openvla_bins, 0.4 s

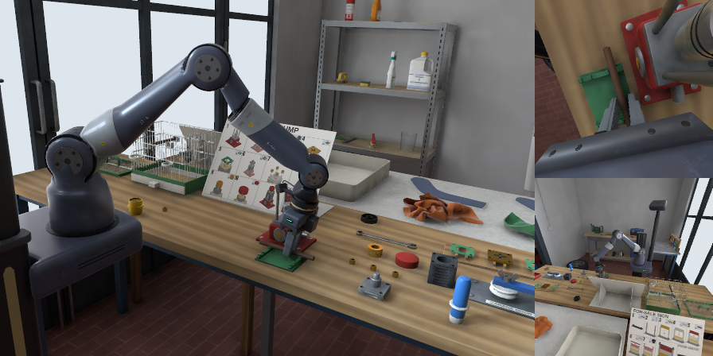R 59 184 1139, -22 89 39, 52 -23 82, 19. Base. Camera 1362, 4 -95 -30

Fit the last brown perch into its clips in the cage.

128 123 127 128 128 128 0 128 128 128
